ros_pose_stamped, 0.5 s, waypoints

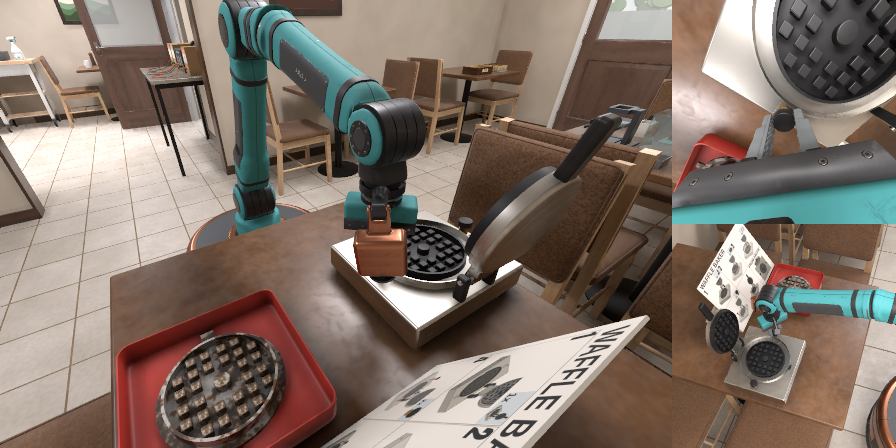R 812 31 851, 0 0 -100, 64 77 0, 28. Camera 1152 -236 1200, -74 40 -54, 49 87 -2
pose: {position: {x: 0.8122, y: 0.0308, z: 0.8507}, orientation: {x: -0.338, y: -0.941, z: 0.000, w: 0.002}}
gripper: {position: 0.0282}

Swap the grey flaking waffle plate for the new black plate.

pose: {position: {x: 0.8130, y: 0.0308, z: 0.8504}, orientation: {x: -0.804, y: -0.595, z: -0.001, w: 0.002}}
gripper: {position: 0.0200}
